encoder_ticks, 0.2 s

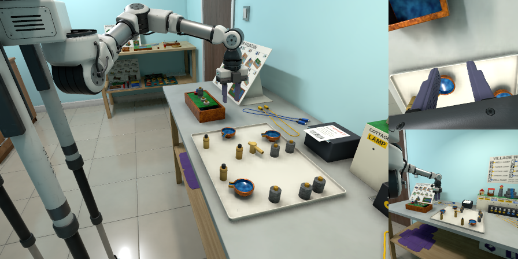R joints -57 109 100 101 73 77 -126, 743 65 925, 0 1 -100, 100 -8 0, 39. Torso joints 625. Base. Camera 315 -689 1262, 29 83 -48, 93 -35 -4
1398,3293,3185,3203,2873,2928,612,39,625,0,0,2048

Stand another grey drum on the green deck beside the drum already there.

1490,3287,3199,3192,2877,2917,534,39,625,0,0,2048
